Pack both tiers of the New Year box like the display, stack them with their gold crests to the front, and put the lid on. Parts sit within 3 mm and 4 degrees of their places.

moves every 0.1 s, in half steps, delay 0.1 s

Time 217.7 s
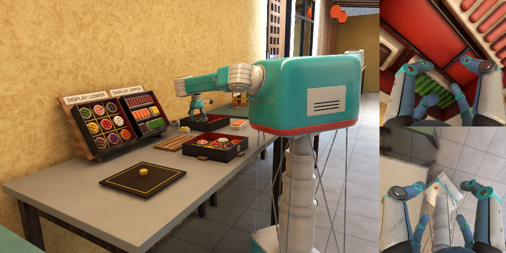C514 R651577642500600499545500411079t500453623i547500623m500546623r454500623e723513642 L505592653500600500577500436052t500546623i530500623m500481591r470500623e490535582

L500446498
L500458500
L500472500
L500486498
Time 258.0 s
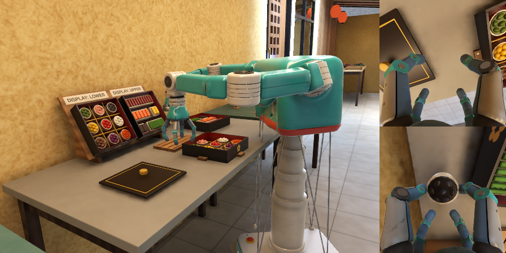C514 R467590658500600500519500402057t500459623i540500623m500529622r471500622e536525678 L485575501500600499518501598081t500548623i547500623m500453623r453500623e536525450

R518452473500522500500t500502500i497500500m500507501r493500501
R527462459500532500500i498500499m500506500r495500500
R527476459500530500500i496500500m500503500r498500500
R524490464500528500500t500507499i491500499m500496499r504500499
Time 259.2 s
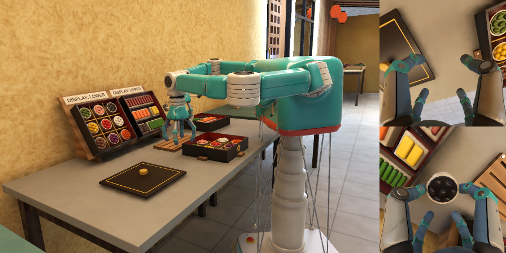C514 R489581622500600500429500430062t500458623i541500623m500534622r466500623e535517677 L485575501500600499518501598081t500548623i547500623m500453623r453500623e536526450

R528496455500538500500m500503500r497500500
R524496462500532500500t500506499i492500498m500497499r503500499
R530498451500540500500t500510498i486500497m500491498r510500498
R540498433498552500500t500512498i484500496m500488497r512500497
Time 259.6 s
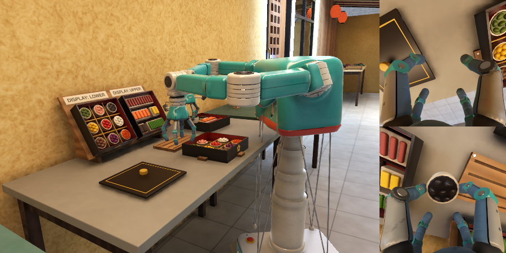C514 R495580611500600501412500453064t500458623i541500623m500536622r464500622e532518673 L485575501500600499518501598081t500548623i547500623m500453623r453500623e536526449

R547498422500562500500t500510498i486500497m500492498r507500498
R549496418500566502500t500507499i491500499m500500501r499500500e471496445
R552496417500568502500t500504500i494500500m500506502r494500502
R552496417498568502500t500503500i496500500m500509502r492500502
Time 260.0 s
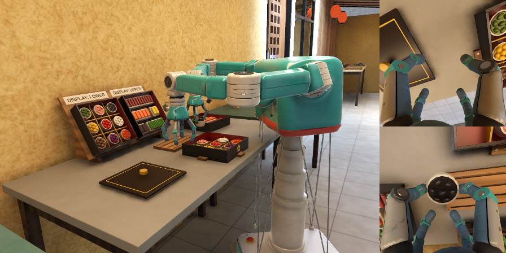C514 R505581594500600500400500498055t500459623i540500623m500528621r471500621e526518663 L485576501500600499518501598081t500548623i547500623m500453623r453500623e536526450

R550498416498566500500t500502500i497500500m500508501r492500502
R547500420500562500500t500502500i497500500m500506501r494500501
R539510439500552502500i498500500m500504501r495500501
R527518459498536502500t500505499i493500499m500498500r502500499
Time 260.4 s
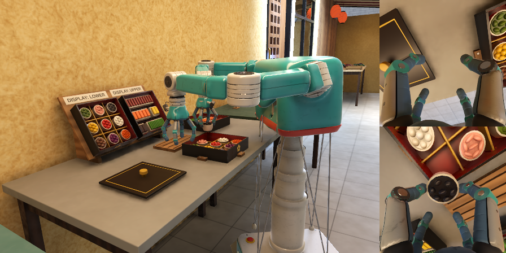C514 R515581576500600501410500544065t500458623i542500623m500537623r463500623e520519648 L485575501500600499518501598081t500548623i547500623m500453623r453500623e536526449

R515524479498518500500t500508498i488500497m500492498r508500498
R506524493500506500500t500510498i485500497m500489497r511500497
R502514500i487500497m500493498r507500498
R502504502t500506499i491500499m500501500r500500501
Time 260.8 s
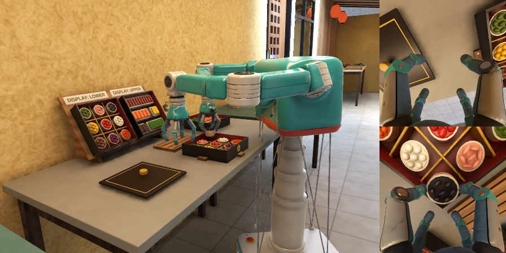C514 R518586572500600500417500555057t500459623i540500623m500530621r470500621e519522643 L485575501500600499518501598081t500548623i547500623m500453623r453500623e536526449

Rt500504500i494500500m500506502r494500502
Rt500503500i496500500m500508502r493500502
R500498500t500501500i498500500m500507502r493500501
R500508502m500506501r494500501
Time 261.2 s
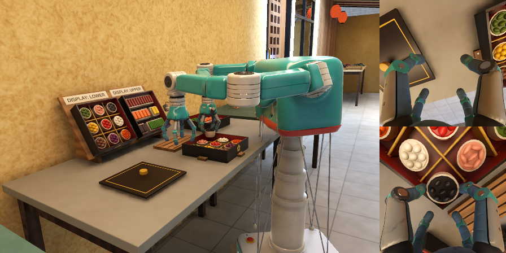C514 R518587572500600500417500555062t500458623i541500623m500534622r466500623e519523643 L485575501500600499518501598081t500548623i547500623m500453623r453500623e536526449

R499520504m500503500r497500500
R499528504t500506499i492500499m500496499r503500499
R502532502t500510498i486500497m500489497r510500497
R502530502t500513498i481500496m500486497r514500497
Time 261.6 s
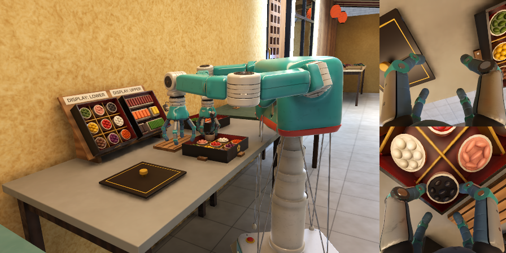C514 R518592572500600500417500555064t500459623i541500623m500536623r464500622e519526643 L485575501500600499518501598081t500548623i547500623m500453623r453500623e536526449

R501522504t500511498i484500497m500491498r509500498
R502510502t500507499i489500498m500500501r500500501
Rt500505499i493500499m500507502r493500502
Rt500503500i495500500m500509502r491500502
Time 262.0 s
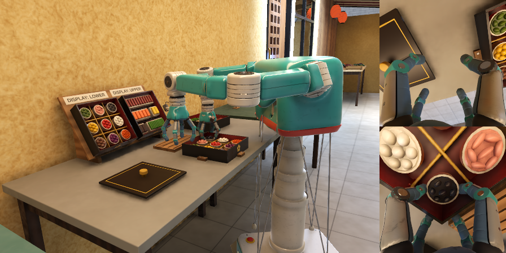C514 R518597573500600500417500555054t500459623i540500623m500527621r473500621e519529643 L485575501500600499518501598081t500548623i547500623m500453623r453500623e536526449

Rt500502500i497500500m500509501r492500501
Rt500502500i498500500m500504501r496500501
Rt500501500i499500500m500498500r502500500
Rt500500499i500500499
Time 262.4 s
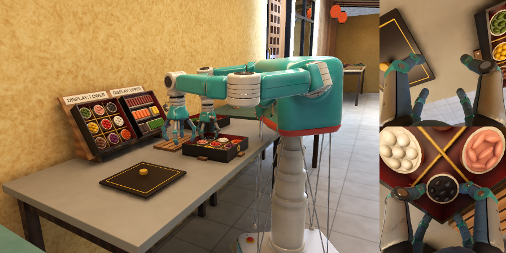C514 R518597573500600500417500555064t500458623i542500623m500536623r465500623e519529643 L485575501500600499518501598081t500548623i547500623m500453623r453500623e536526449

Rt500498499i501500499m500498499r502500499
Rt500497500i502500500m500501500r499500500
Rt500496500i504500500m500503500r496500500
Rt500494501i507500501m500512501r488500501
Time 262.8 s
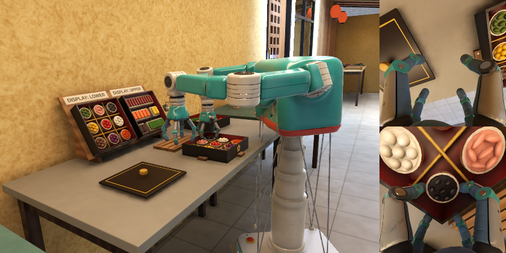C514 R518597573500600500417500555064t500456623i543500623m500533622r467500622e519529643 L485575501500600499518501598081t500548623i547500623m500453623r453500623e536526449

Rt500497500i504500500m500512501r488500501
Rt500500501i501500500
Rt500502500m500505500r495500500
R500496500m500503500 L502494500
